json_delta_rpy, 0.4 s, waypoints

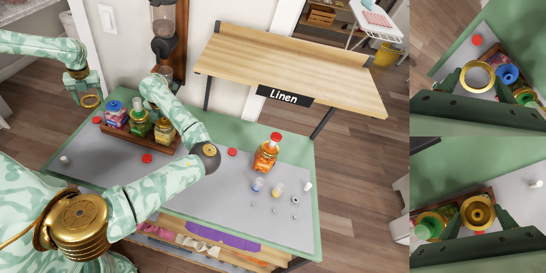R 580 -203 154, 26 -3 -96, -12 -99 0, 73. L 546 93 190, 1 -1 -100, 54 -84 1, 73. Base. Camera -4 -460 802, 65 9 -75, 26 -96 11

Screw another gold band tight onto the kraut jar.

{"right": {"position": {"x": 0.1, "y": 1.0, "z": 0.2}, "rotation": {"roll": 0.0, "pitch": -0.2, "yaw": -26.6}, "grip": 0.57}, "left": {"position": {"x": -0.1, "y": 0.1, "z": 0.0}, "grip": 0.58}}
